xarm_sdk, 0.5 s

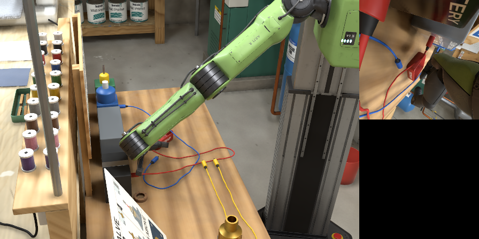R 177 -549 73, -64 67 -37, -64 -74 -22, 12, tips 18 27 106, 17 66 107, 6 44 74, -10 40 66. Base. Camera 1408 -357 949, -84 -9 -53, -12 99 2
arm.set_servo_cartesian([177.0, -548.9, 72.8, -149.2, 64.2, -12.5])
arm.set_gripper_position(110)
arm.move_thumb(17.7, 27.4, 106.3)
arm.move_index(17.4, 66.0, 107.4)
arm.move_middle(6.2, 43.6, 74.1)
arm.move_ring(-10.1, 40.3, 66.1)
base.move(0.0, 0.0, 0.0)

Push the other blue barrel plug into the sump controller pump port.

arm.set_servo_cartesian([185.4, -562.8, 30.3, -177.1, 54.7, -25.7])
arm.set_gripper_position(111)
arm.move_thumb(17.6, 27.4, 106.3)
arm.move_index(17.2, 65.8, 107.2)
arm.move_middle(6.2, 43.7, 74.4)
arm.move_ring(-10.1, 40.3, 66.2)
